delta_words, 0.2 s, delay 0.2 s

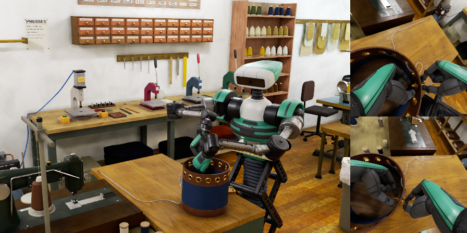R 150 670 1724, 36 88 -30, -93 37 -4, 0, tips 16 36 124, 16 55 126, 7 45 63, -10 43 56, -22 42 51. L 154 672 1676, 36 53 77, 78 -62 6, 8, tips 15 -30 125, 15 -63 125, 6 -44 74, -10 -40 66, -21 -39 60. Base. Camera 1708, 0 25 97, 100 -2 0

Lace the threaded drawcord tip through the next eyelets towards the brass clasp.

R right 1 near 7 tipaway 0t503510497i502489497m500500500r500499500l501500500 L right 1 down 1 away 2 close 1t500500500i500500500m500500501r500500500l500500500 B500500500
